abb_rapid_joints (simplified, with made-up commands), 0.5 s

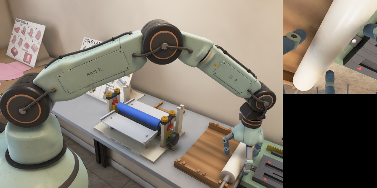R joints 45 56 64 6 54 41, 435 -458 42, 0 0 -100, 1 -100 0, 100, tips 0 -48 147, 55 31 147, -55 32 147. Torso joints 279. Base. Camera -254 -571 644, 67 55 -49, 63 -77 0
MoveAbsJ [44.8,56.4,64.4,6.3,53.9,41.4], v10, fine, tool0;
g_MoveTo 100.5;
Set_thumb [0.0,-48.2,146.9];
Set_index [54.9,31.5,146.9];
Set_middle [-54.7,31.6,146.5];
Set_torso [278.7];
Set_base [0.0,0.0,0.0];

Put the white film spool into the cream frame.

MoveAbsJ [44.7,56.9,64.5,6.4,53.3,41.4], v20, fine, tool0;
g_MoveTo 79.0;
Set_thumb [0.0,-35.7,146.9];
Set_index [43.4,25.0,147.4];
Set_middle [-43.7,25.1,147.0];
